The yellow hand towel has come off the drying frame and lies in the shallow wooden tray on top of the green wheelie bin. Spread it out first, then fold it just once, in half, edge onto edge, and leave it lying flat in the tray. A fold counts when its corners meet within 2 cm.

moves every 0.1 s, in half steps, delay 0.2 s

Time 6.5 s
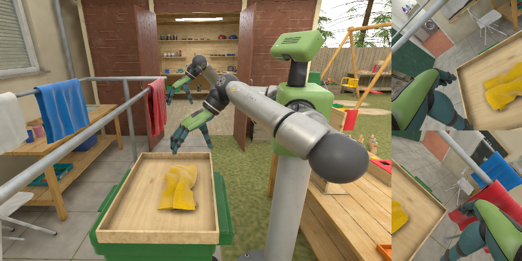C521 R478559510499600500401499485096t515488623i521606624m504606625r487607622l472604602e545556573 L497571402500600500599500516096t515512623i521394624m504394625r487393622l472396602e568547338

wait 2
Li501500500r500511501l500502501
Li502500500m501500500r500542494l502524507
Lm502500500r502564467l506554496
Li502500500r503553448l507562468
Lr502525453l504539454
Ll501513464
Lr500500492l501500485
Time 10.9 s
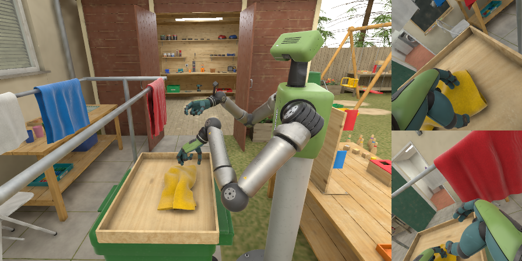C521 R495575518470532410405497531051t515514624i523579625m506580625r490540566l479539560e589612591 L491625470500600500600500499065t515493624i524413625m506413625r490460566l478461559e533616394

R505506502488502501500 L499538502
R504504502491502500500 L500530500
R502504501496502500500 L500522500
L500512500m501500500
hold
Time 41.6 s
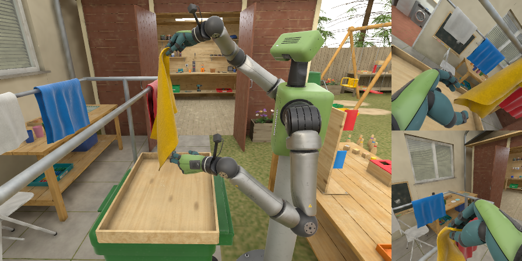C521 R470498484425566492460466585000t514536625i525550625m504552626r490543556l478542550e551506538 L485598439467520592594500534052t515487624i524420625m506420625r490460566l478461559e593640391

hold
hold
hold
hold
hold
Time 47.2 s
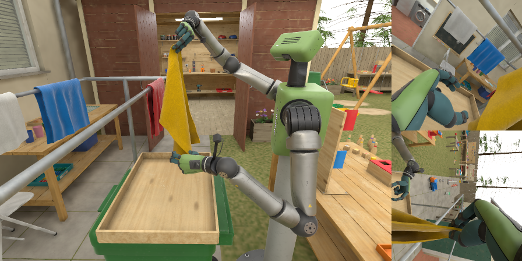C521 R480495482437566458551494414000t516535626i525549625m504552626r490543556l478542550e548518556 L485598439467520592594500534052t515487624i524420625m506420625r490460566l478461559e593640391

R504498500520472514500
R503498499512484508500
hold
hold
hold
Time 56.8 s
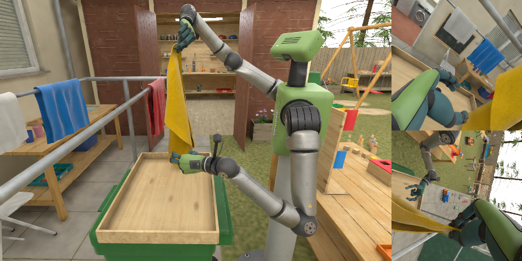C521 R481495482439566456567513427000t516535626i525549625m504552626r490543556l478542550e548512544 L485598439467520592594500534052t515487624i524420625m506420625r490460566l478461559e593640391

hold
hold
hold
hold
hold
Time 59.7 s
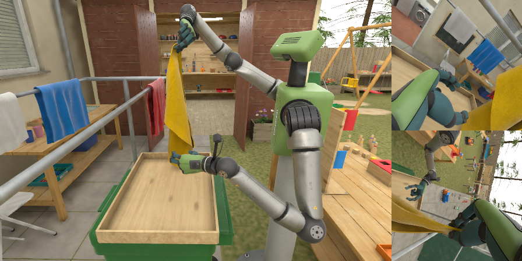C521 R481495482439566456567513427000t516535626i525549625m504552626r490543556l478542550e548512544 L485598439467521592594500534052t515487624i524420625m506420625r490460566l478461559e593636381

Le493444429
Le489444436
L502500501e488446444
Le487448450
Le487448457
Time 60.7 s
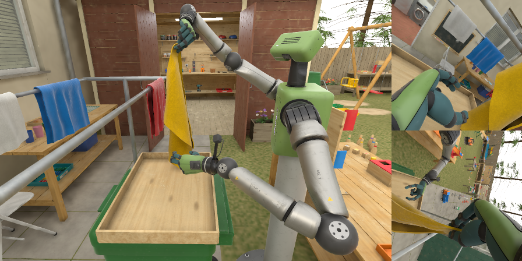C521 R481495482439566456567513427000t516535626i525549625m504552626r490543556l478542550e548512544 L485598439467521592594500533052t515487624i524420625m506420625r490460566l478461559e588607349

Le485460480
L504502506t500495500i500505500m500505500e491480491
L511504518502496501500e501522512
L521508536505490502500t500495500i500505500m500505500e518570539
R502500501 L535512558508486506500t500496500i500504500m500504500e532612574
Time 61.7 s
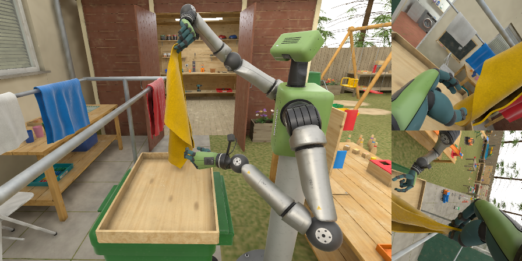C521 R481495482439566456567513427000t516535626i525549625m504552626r490543556l478542550e548512544 L498603460451508587587501549035t515478624i524428625m506428625r490460566l479461559e599632376

L527510567509488504500e559530617
L509508552505492502500t500502501i500499500e519516570
L493504539e481512528
L483502532e455510506
L476500529e444508497
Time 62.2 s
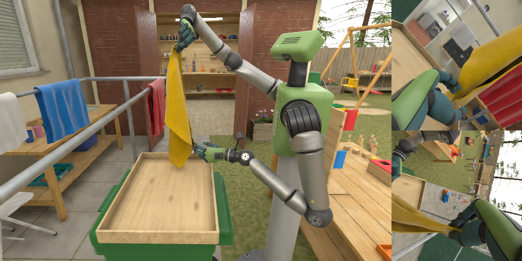C521 R481495482439566456567513427000t516535626i525549625m504552626r490543556l478542550e548512544 L503605476442500581581500558036t515479624i524428626m506427625r490460567l479461560e612641402

L477502527e443506494
L478502525e450506499
L482500520e463504505
L486500516e472502503
L493500510e479500497
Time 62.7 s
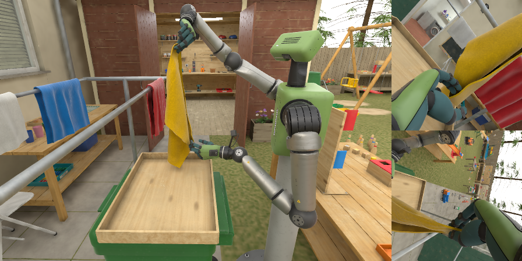C521 R481495482439566456567513427000t516535626i525549625m504552626r490543556l478542550e548512544 L497605483442500581581500558036t515479625i524428625m506427625r490460567l479461560e599643403

hold
hold
L500500500
hold
hold
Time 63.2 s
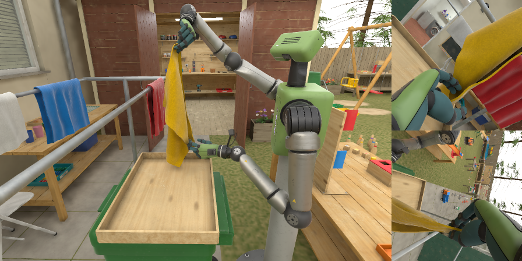C521 R481495482439566456567513427000t516535626i525549625m504552626r490543556l478542550e548512544 L496605485442500581581500558036t515479625i524428625m506427625r490460567l479461560e595643403

hold
hold
hold
hold
hold
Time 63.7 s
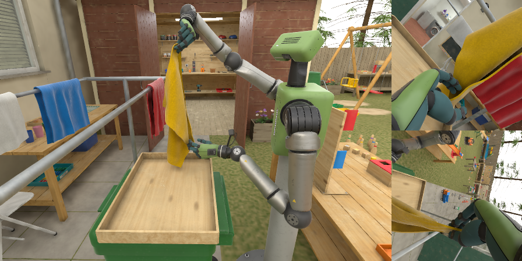C521 R481495482439566456567513427000t516535626i525549625m504552626r490543556l478542550e548512544 L496605485442500581581500558036t515479625i524428625m506427625r490460567l479461560e595643403

hold
hold
hold
hold
hold
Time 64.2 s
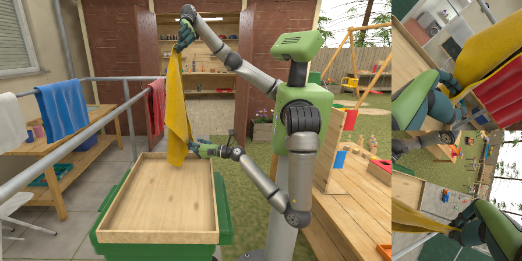C521 R481495482439566456567513427000t516535626i525549625m504552626r490543556l478542550e548512544 L496605485442500581581500558036t515479625i524428625m506427625r490460567l479461560e595643403

hold
hold
hold
hold
hold
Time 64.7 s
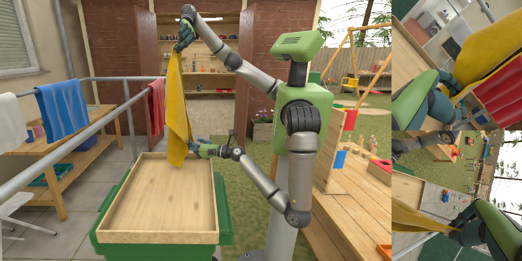C521 R481495482439566456567513427000t516535626i525549625m504552626r490543556l478542550e548512544 L496605485442500581581500558036t515479625i524428625m506427625r490460567l479461560e595643403

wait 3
Lt500498500i500501500
Lt500494500i500505500m500504500
hold
Lt500495500i500505500m500504500
Lt500495500i500505500m500504500
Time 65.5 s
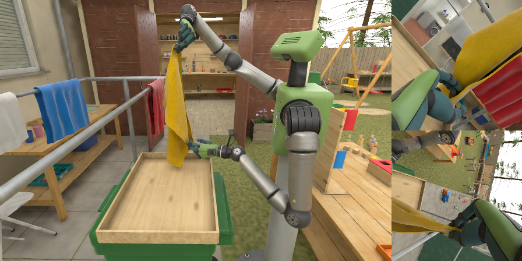C521 R481495482439566456567513427000t516535626i525549625m504552626r490543556l478542550e548512544 L496605485442500581581500558031t515475625i524430625m506429625r490460567l479461560e595643403

Lt500496500i500505500m500504500
Lt500496500i500505500m500504500
Lt500496500i500505500m500504500
Lt500496500i500505500m500504500
Lt499495500i500505500m500504500
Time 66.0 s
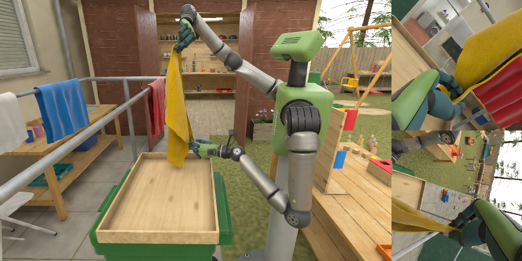C521 R481495482439566456567513427000t516535626i525549625m504552626r490543556l478542550e548512544 L496605485442500581581500558017t516469625i524438625m506435625r490460567l479461560e595643403

Lt499495500i500505500m500504500
Lt500495500i500506500m500504500
Lt500495500i500506500m500504500
Lt500495500i500506500m500504501
Lt500494499i499507498m500504500
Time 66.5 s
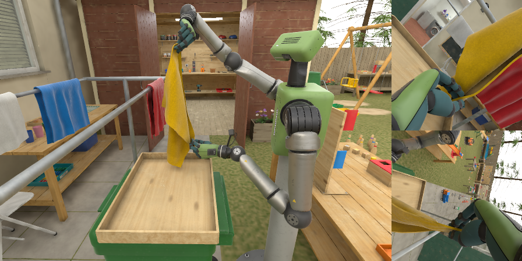C521 R481495482439566456567513427000t516535626i525549625m504552626r490543556l478542550e548512544 L496605485442500581581500558004t515462625i524445626m506441625r490460567l479461560e595643403

Lt500492499i499507498m500505500
Lt500495499i499504499m500506499
Lt500496499m500506500
Lm500507499
Lm500507499
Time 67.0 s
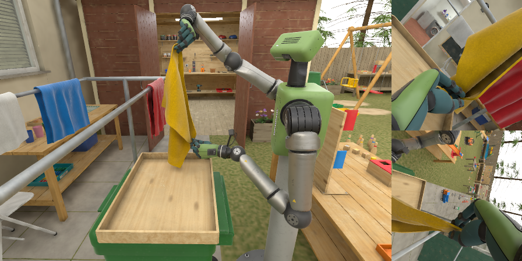C521 R481495482439566456567513427000t516535626i525549625m504552626r490543556l478542550e548512544 L496605485442500581581500558001t515462626i525447627m506446626r490460567l479461560e595643403

Lt501487496i498507498m500504497r500500499l500500499
Lt502479493i497510496m499507495r500500497l501500497
Lt503472489i496513495m499510493
Lr500500497
Lr500500497l501500497
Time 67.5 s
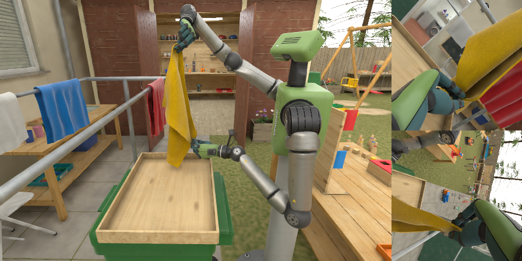C521 R481495482439566456567513427000t516535626i525549625m504552626r490543556l478542550e548512544 L496605485442500581581500558000t514463626i525449626m507448626r490460565l479461558e595643403

Lm497511494r500500497
Lt502473490r500500497
Lr500500497l500500498
Ll500500498
Lr500499497l500499498
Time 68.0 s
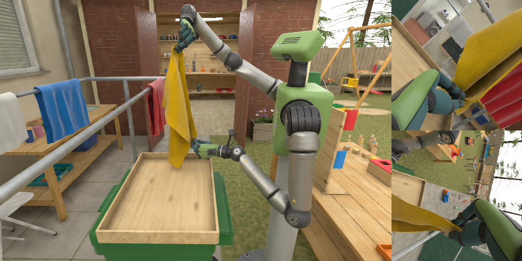C521 R481495482439566456567513427000t516535626i525549625m504552626r490543556l478542550e548512544 L496605485442500581581500558000t514462626i525450626m506448626r490460561l479461555e595643403

hold
Ll500499499
Lr500499499l500499499
hold
Lr499499499l500499499
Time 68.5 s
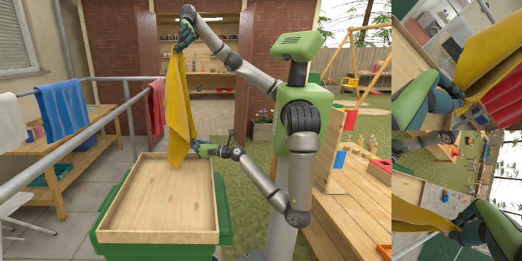C521 R481495482439566456567513427000t516535626i525549625m504552626r490543556l478542550e548512544 L496605485442500581581500558000t514462626i525450626m506448626r490459558l479460552e595643403

Lr499499499l500499499
hold
Lr500498499
hold
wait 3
L494500495
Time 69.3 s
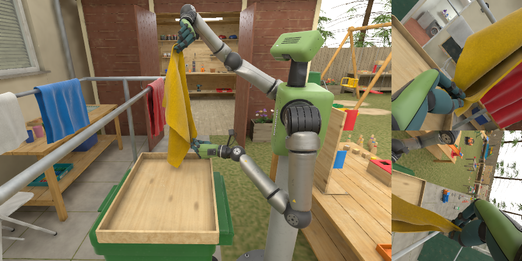C521 R481495482439566456567513427000t516535626i525549625m504552626r490543556l478542550e548512544 L496605485442500581581500558000t514462626i525450626m506448626r490457556l478458551e595643403

L486500492
L484500491t503482493i497505498m500506496r500501502l500501501
L489500491t502497497i499495500m500496498r500501504l501501503
L495502496t501507498i499491499m500489499r500504507l501502507
L497500501t501509499i500485500m499488500r500502508l500501505
L498500504t501511500i499484499m500490501l500501503
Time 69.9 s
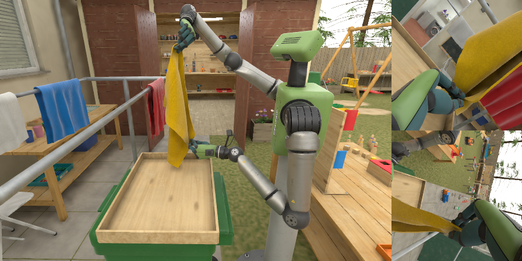C521 R481495482439566456567513427000t516535626i525549625m504552626r490543556l478542550e548512544 L493605483442500581581500558000t514462625i525450626m507447625r490458558l478459552e592643402

L498500504t500505500i500490499m500496500l500500502
L496500505t500501500i499498500
L494500508i500502500m500501500r500500501l500500502
L493500510
L494500508
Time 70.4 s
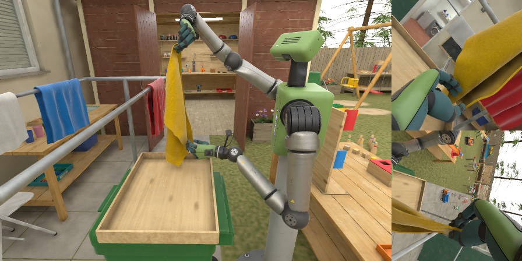C521 R481495482439566456567513427000t516535626i525549625m504552626r490543556l478542550e548512544 L492605484442500581581500558022t515471624i524434625m506435625r490460565l478461558e592643403

L496500505l501500501
hold
hold
hold
hold
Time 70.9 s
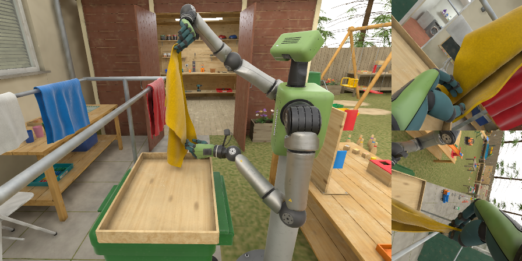C521 R481495482439566456567513427000t516535626i525549625m504552626r490543556l478542550e548512544 L491605485442500581581500558020t515471624i524436625m506436625r490460566l479461559e590644404

hold
hold
hold
hold
hold
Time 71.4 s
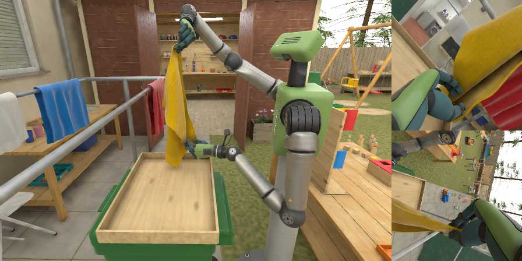C521 R481495482439566456567513427000t516535626i525549625m504552626r490543556l478542550e548512544 L491605485442500581581500558020t515471624i524436625m506436625r490460566l479461560e590644404

hold
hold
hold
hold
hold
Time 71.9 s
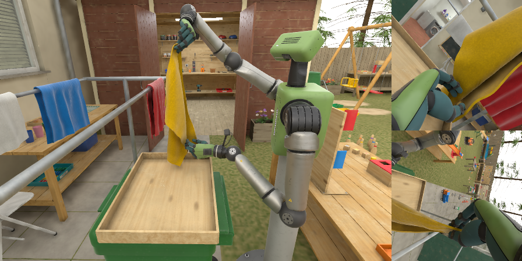C521 R481495482439566456567513427000t516535626i525549625m504552626r490543556l478542550e548512544 L491605485442500581581500558020t515471624i524436625m506436625r490460566l479461560e590644404

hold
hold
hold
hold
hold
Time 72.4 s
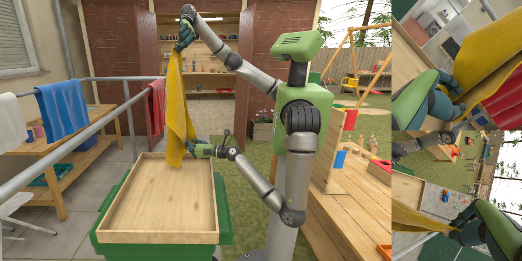C521 R481495482439566456567513427000t516535626i525549625m504552626r490543556l478542550e548512544 L491605485442500581581500558020t515471624i524436625m506436625r490460566l479461560e590644404

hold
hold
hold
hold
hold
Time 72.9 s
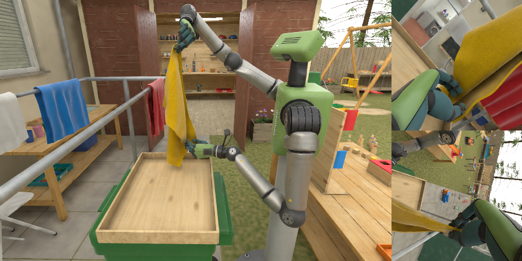C521 R481495482439566456567513427000t516535626i525549625m504552626r490543556l478542550e548512544 L491605485442500581581500558020t515471624i524436625m506436625r490460566l479461560e590644404

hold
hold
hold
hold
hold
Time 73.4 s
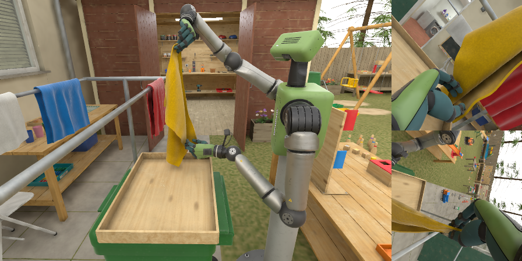C521 R481495482439566456567513427000t516535626i525549625m504552626r490543556l478542550e548512544 L491605485442500581581500558020t515471624i524436625m506436625r490460566l479461560e590644404

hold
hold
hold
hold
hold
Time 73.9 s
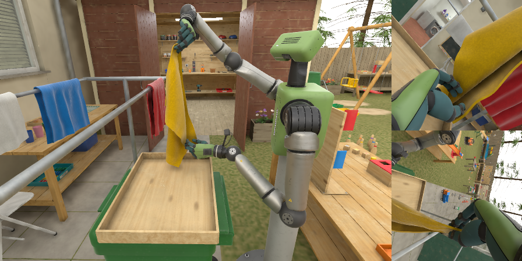C521 R481495482439566456567513427000t516535626i525549625m504552626r490543556l478542550e548512544 L491605485442500581581500558020t515471624i524436625m506436625r490460566l479461560e590644404

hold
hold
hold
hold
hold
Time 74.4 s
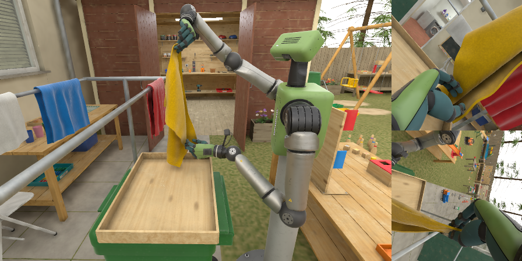C521 R481495482439566456567513427000t516535626i525549625m504552626r490543556l478542550e548512544 L491605485442500581581500558020t515471624i524436625m506436625r490460566l479461560e590644404

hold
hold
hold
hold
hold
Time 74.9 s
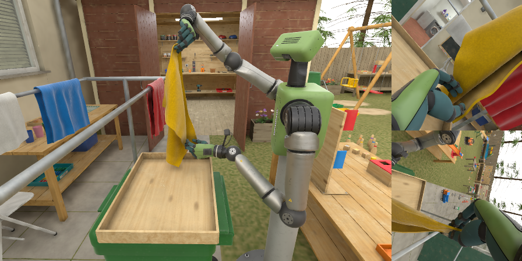C521 R481495482439566456567513427000t516535626i525549625m504552626r490543556l478542550e548512544 L491605485442500581581500558020t515471624i524436625m506436625r490460566l479461560e590644404

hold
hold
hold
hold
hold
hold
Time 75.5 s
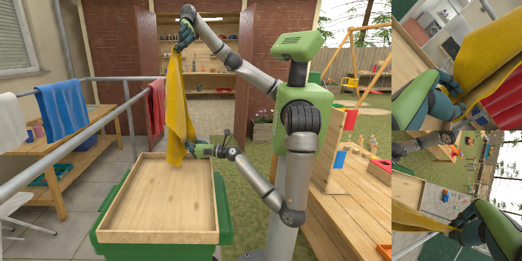C521 R481495482439566456567513427000t516535626i525549625m504552626r490543556l478542550e548512544 L491605485442500581581500558020t515471624i524436625m506436625r490460566l479461560e590644404

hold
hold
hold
L505500502500504500500t500502500i500498500m500498500
L510500502500508500500t500503500i500497500m500497500
L511502500499510502500t500504500i500496500m500495500
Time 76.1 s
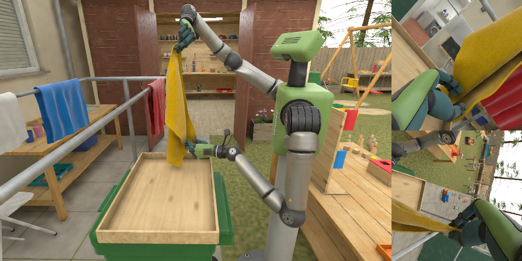C521 R481495482439566456567513427000t516535626i525549625m504552626r490543556l478542550e548512544 L491605485442500581581500558020t515471624i524436625m506436625r490460566l479461560e590644404

L509502500500512500500m500497500
L509500500500512500500t500504500i500496500m500496500
L509500500500512500500m500498500
L511500500500512500500t500505500i500495500m500495500
L510500498500510500500t500502500i500498500m500498500
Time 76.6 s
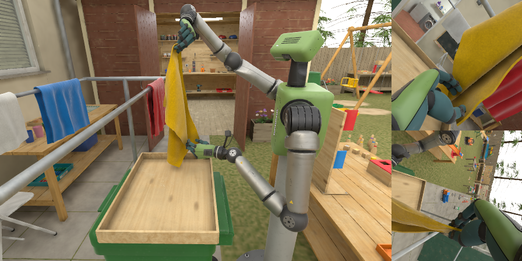C521 R481495482439566456567513427000t516535626i525549625m504552626r490543556l478542550e548512544 L494605486450500586586500550029t515475624i524431625m506431625r490460566l479461560e589642398

L510500498500510500500t500505500i500495500m500495500
L509500500500510500500t500504500
L504500500500506500500
hold
hold
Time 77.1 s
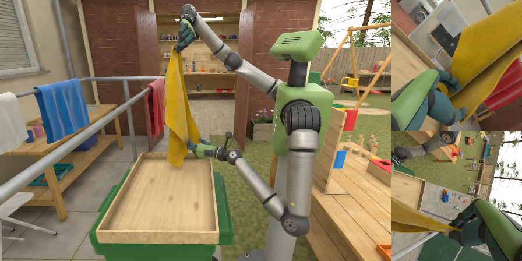C521 R481495482439566456567513427000t516535626i525549625m504552626r490543556l478542550e548512544 L497605486458500591591500542041t515481624i524425625m506425625r490460566l479461560e586639390

hold
hold
hold
hold
hold
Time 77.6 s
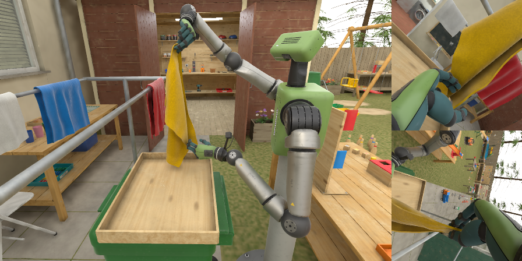C521 R481495482439566456567513427000t516535626i525549625m504552626r490543556l478542550e548512544 L497605486459500591591500541043t515482624i524424625m506424625r490460566l479461560e586639389

hold
hold
hold
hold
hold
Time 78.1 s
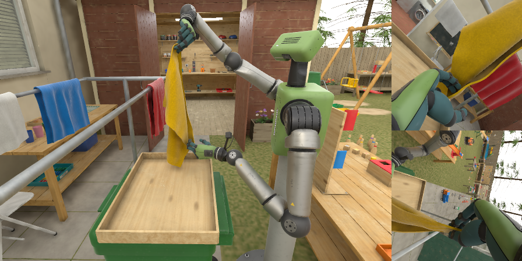C521 R481495482439566456567513427000t516535626i525549625m504552626r490543556l478542550e548512544 L497605486459500591591500541043t515482624i524424625m506424625r490460566l479461560e586639389

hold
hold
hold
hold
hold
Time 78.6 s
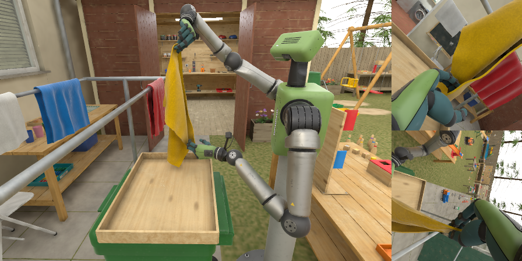C521 R481495482439566456567513427000t516535626i525549625m504552626r490543556l478542550e548512544 L497605486459500591591500541043t515482624i524424625m506424625r490460566l479461560e586639389

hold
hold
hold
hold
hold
